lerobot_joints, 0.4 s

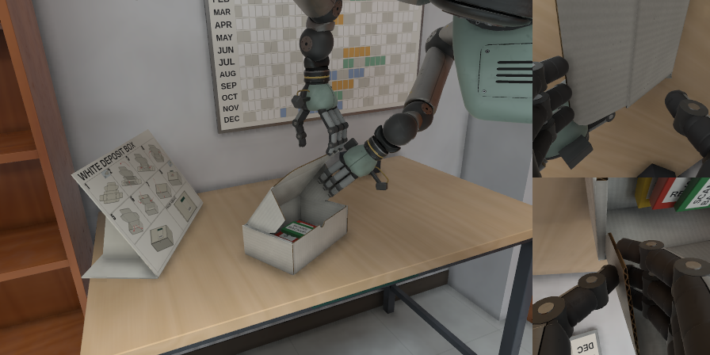R joints 71 47 -129 128 24 -63 4, 465 -119 134, 70 21 -68, -13 98 16, 0, tips 0 -9 145, 23 5 146, 0 7 146, -23 6 147. L joints 109 0 -112 95 -66 17 3, 466 -64 265, 0 -1 -100, 100 -6 0, 77, tips 0 46 145, 23 -49 147, 0 -48 146, -23 -48 147. Torso joints 856. Base. Camera -7 697 511, 61 -72 -35, -77 -63 -6
{"right_j1.pos": 70.5, "right_j2.pos": 47.4, "right_j3.pos": -129.4, "right_j4.pos": 127.6, "right_j5.pos": 23.9, "right_j6.pos": -62.8, "right_j7.pos": 3.9, "right_grip.pos": 0, "right_thumb_x.pos": 0.0, "right_thumb_y.pos": -9.5, "right_thumb_z.pos": 144.6, "right_index_x.pos": 23.0, "right_index_y.pos": 5.3, "right_index_z.pos": 146.3, "right_middle_x.pos": 0.0, "right_middle_y.pos": 6.5, "right_middle_z.pos": 146.0, "right_ring_x.pos": -23.0, "right_ring_y.pos": 6.4, "right_ring_z.pos": 146.7, "left_j1.pos": 109.0, "left_j2.pos": -0.4, "left_j3.pos": -112.2, "left_j4.pos": 95.3, "left_j5.pos": -65.6, "left_j6.pos": 16.5, "left_j7.pos": 2.5, "left_grip.pos": 61, "left_thumb_x.pos": 0.0, "left_thumb_y.pos": 46.1, "left_thumb_z.pos": 145.0, "left_index_x.pos": 23.0, "left_index_y.pos": -49.1, "left_index_z.pos": 146.5, "left_middle_x.pos": 0.0, "left_middle_y.pos": -48.3, "left_middle_z.pos": 146.3, "left_ring_x.pos": -23.0, "left_ring_y.pos": -48.0, "left_ring_z.pos": 146.5, "t1.pos": 855.9, "forward.pos": 0.0, "left.pos": 0.0, "turn_left.pos": 0.0}

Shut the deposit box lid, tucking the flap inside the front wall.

{"right_j1.pos": 70.6, "right_j2.pos": 47.6, "right_j3.pos": -129.1, "right_j4.pos": 127.7, "right_j5.pos": 23.3, "right_j6.pos": -62.7, "right_j7.pos": 4.3, "right_grip.pos": 0, "right_thumb_x.pos": 0.0, "right_thumb_y.pos": 3.0, "right_thumb_z.pos": 139.3, "right_index_x.pos": 23.0, "right_index_y.pos": -4.2, "right_index_z.pos": 141.9, "right_middle_x.pos": 0.0, "right_middle_y.pos": 0.5, "right_middle_z.pos": 143.1, "right_ring_x.pos": -23.0, "right_ring_y.pos": -7.2, "right_ring_z.pos": 139.9, "left_j1.pos": 108.2, "left_j2.pos": -0.4, "left_j3.pos": -112.5, "left_j4.pos": 99.1, "left_j5.pos": -64.9, "left_j6.pos": 11.0, "left_j7.pos": 6.1, "left_grip.pos": 57, "left_thumb_x.pos": 0.0, "left_thumb_y.pos": 46.1, "left_thumb_z.pos": 144.9, "left_index_x.pos": 23.0, "left_index_y.pos": -41.5, "left_index_z.pos": 146.4, "left_middle_x.pos": 0.0, "left_middle_y.pos": -42.0, "left_middle_z.pos": 147.1, "left_ring_x.pos": -23.0, "left_ring_y.pos": -42.8, "left_ring_z.pos": 146.5, "t1.pos": 855.6, "forward.pos": 0.0, "left.pos": 0.1, "turn_left.pos": 0.0}
